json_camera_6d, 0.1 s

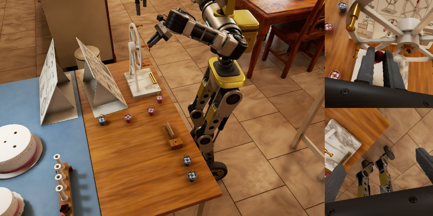R -123 -591 1598, 0 71 70, 25 -68 69, 110. L -65 -341 1422, -72 64 27, -33 -66 67, 14. Base. Camera 1069, 1 -71 -70
{"right": {"position": [-0.123, -0.591, 1.598], "rotation": [-0.968, -0.178, 0.179, 0.252, -0.678, 0.691], "gripper": 0.110}, "left": {"position": [-0.065, -0.341, 1.422], "rotation": [-0.604, -0.396, -0.692, -0.334, -0.663, 0.670], "gripper": 0.014}, "base": [0.000, 0.000, 0.000]}

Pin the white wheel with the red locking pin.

{"right": {"position": [-0.123, -0.590, 1.597], "rotation": [-0.968, -0.178, 0.179, 0.252, -0.677, 0.691], "gripper": 0.110}, "left": {"position": [-0.093, -0.374, 1.432], "rotation": [-0.601, -0.396, -0.694, -0.331, -0.667, 0.667], "gripper": 0.000}, "base": [0.000, 0.000, 0.000]}
